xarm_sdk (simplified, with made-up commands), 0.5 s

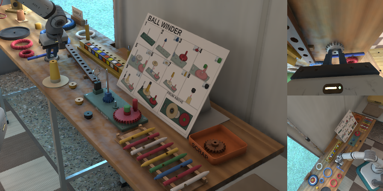R 343 450 26, -22 39 -90, -88 -47 1, 20. Base. Camera 536 -1147 745, 11 85 -51, 99 -13 0
arm.set_servo_cartesian([343.5, 450.0, 25.9, 179.3, 26.3, -62.5])
arm.set_gripper_position(154)
base.move(0.0, 0.0, 0.0)

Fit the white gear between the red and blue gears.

arm.set_servo_cartesian([351.7, 434.4, 28.1, 179.3, 26.3, -62.5])
arm.set_gripper_position(116)
base.move(0.3, 0.0, 0.0)
